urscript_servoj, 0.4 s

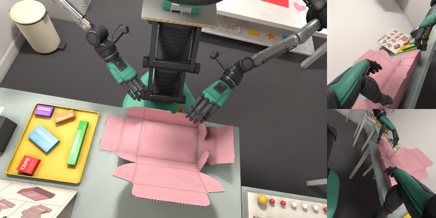R joints 21 85 -70 137 16 -19 34, 266 -161 832, 10 10 -99, 61 78 14, 96, tips 16 -27 115, 21 121 114, 4 120 116, -12 121 113, -29 117 92. L joints 16 69 -59 130 154 20 -104, 372 89 885, 39 -33 -86, -64 57 -51, 85, tips 15 3 124, 21 -97 126, 4 -97 125, -12 -98 122, -27 -96 107. Torso joints 313. Base. Camera 680 -75 1524, -43 7 -90, -6 99 10
servoj([0.3676, 1.4869, -1.2301, 2.3908, 0.2732, -0.3283, 0.5915]) # right
rq_move(0) # right
set_thumb([0.016, -0.027, 0.115]) # right
set_index([0.021, 0.121, 0.114]) # right
set_middle([0.004, 0.120, 0.116]) # right
set_ring([-0.012, 0.121, 0.113]) # right
set_little([-0.029, 0.117, 0.092]) # right
servoj([0.2836, 1.1999, -1.0310, 2.2691, 2.6870, 0.3415, -1.8234]) # left
rq_move(29) # left
set_thumb([0.015, 0.003, 0.124]) # left
set_index([0.021, -0.097, 0.126]) # left
set_middle([0.004, -0.097, 0.125]) # left
set_ring([-0.012, -0.098, 0.122]) # left
set_little([-0.027, -0.096, 0.107]) # left
set_torso([0.313])
set_base([0.000, 0.000, 0.0000])

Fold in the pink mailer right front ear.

servoj([0.3944, 1.5441, -1.2832, 2.3687, 0.5317, -0.2893, 0.2952]) # right
set_thumb([0.015, -0.036, 0.106]) # right
set_index([0.021, 0.130, 0.106]) # right
set_middle([0.004, 0.130, 0.108]) # right
set_ring([-0.012, 0.131, 0.104]) # right
set_little([-0.031, 0.125, 0.083]) # right
servoj([0.2881, 1.2073, -1.0331, 2.2788, 2.6934, 0.3456, -1.8241]) # left
set_index([0.021, -0.096, 0.125]) # left
set_little([-0.028, -0.098, 0.105]) # left
set_base([0.000, 0.000, -0.0001])
